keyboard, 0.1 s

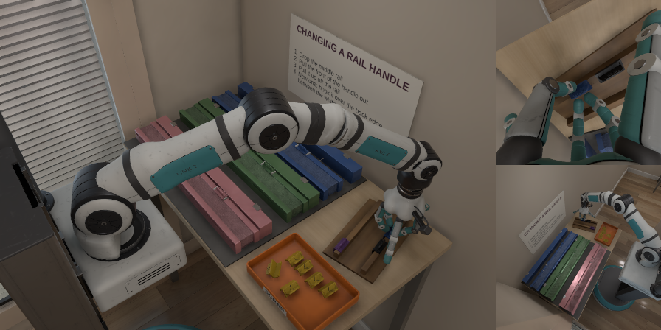R 362 944 750, -5 100 3, -76 -5 65, 20, tips 0 -18 146, 113 -37 129, 10 14 147, -11 15 147, -113 -37 129. Base. Camera 942, -2 68 73, 100 3 0

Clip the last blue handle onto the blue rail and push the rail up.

> x9 thumb 0 2 0 middle -1 -1 0 ring 1 -2 0
